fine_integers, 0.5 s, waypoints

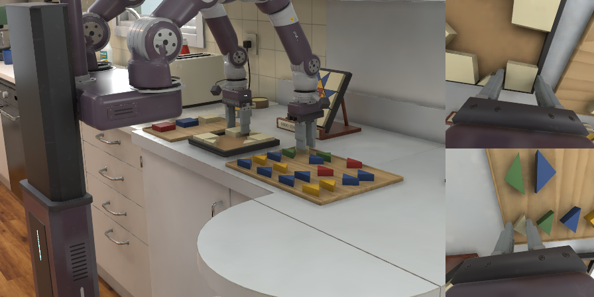R 507 -210 32, 0 0 -100, -100 -5 0, 28. L 472 65 36, 0 -1 -100, 2 100 -1, 65. Base. Camera -617 -1460 499, 54 80 -27, 82 -57 -4
50742,-20951,3194,22714,-21680,51,2754,47200,6454,3557,290,31368,-115,6521,0,0,0

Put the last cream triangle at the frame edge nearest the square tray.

50577,-20528,5545,22430,-21981,40,2444,47290,7020,5683,290,31383,-109,7021,7,-1,1
